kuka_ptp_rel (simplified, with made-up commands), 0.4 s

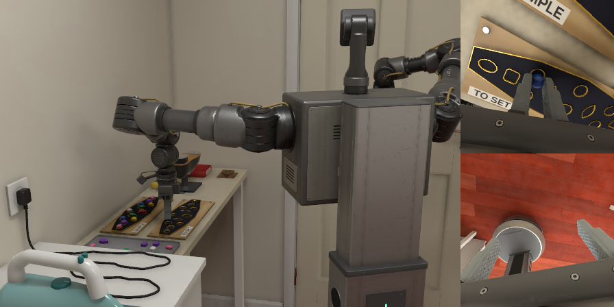R joints 122 39 -123 106 -72 20 153, 513 -320 223, 0 0 -100, 0 -100 0, 110. L joints 99 62 -122 99 -66 1 27, 463 480 44, 0 0 -100, 99 -17 0, 17. Torso joints 723. Base. Camera -1220 581 679, 95 -18 -24, -19 -98 -2

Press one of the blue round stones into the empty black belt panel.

L: PTP_REL {A1 -2.28, A2 -0.60, A3 -0.05, A4 -1.19, A5 1.92, A6 -0.78, A7 -0.48}
L: GRIP(0.0)
